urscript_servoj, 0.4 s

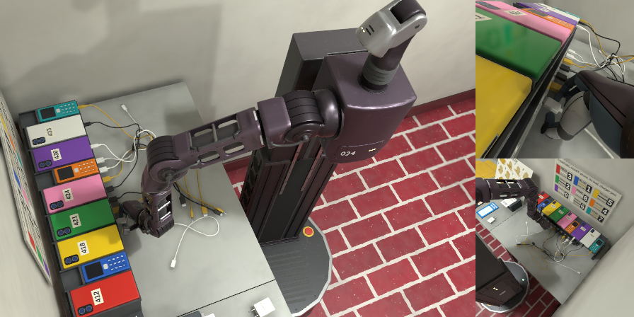R joints -7 73 -75 75 54 -52 -150, 7 -571 21, 2 -40 -92, -99 -13 3, 12, tips 15 21 91, 15 54 92, 5 38 53, -8 36 47, -18 35 43. Torso joints 841. Base. Camera 674 -562 1450, -49 22 -84, 23 97 12
servoj([-0.1154, 1.2774, -1.3091, 1.3039, 0.9420, -0.9059, -2.6148])
rq_move(216)
set_thumb([0.015, 0.021, 0.091])
set_index([0.015, 0.054, 0.092])
set_middle([0.005, 0.038, 0.053])
set_ring([-0.008, 0.036, 0.047])
set_little([-0.018, 0.035, 0.043])
set_torso([0.841])
set_base([0.000, 0.000, 0.0000])

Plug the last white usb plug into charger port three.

servoj([-0.1550, 1.2766, -1.3240, 1.3800, 0.8040, -0.8947, -2.4588])
rq_move(214)
set_thumb([0.015, 0.022, 0.091])
set_index([0.014, 0.055, 0.092])
set_ring([-0.009, 0.037, 0.047])
set_base([0.000, 0.000, -0.0002])
